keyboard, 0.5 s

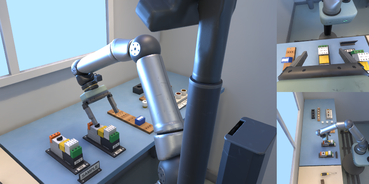R -123 543 901, 49 77 -41, -65 1 -76, 110. Base. Camera 698, 1 43 90, 100 -2 0

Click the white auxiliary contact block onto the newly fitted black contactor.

> a4 r34 w3 i7 j9
